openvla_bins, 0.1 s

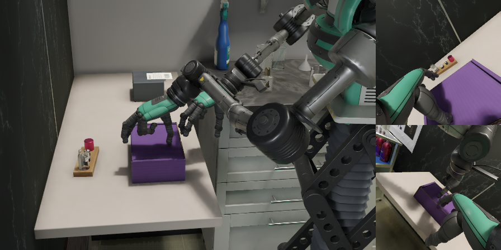R 38 19 1297, -24 93 29, -87 -7 -49, 90, tips 15 -6 124, 24 99 126, 6 100 125, -10 40 66, -22 39 59. L -104 36 1240, -14 90 42, 99 8 15, 96, tips 18 8 122, 24 -106 124, 6 -106 126, -10 -40 66, -21 -39 60. Base. Camera 660, 2 -90 -44

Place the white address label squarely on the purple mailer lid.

123 117 144 129 132 129 186 128 131 128 128 125 128 128 125 128 128 128 128 128 128 128 127 124 126 128 129 129 255 127 129 128 128 128 128 128 128 128 128 128 128 128 128 128 128 128 128
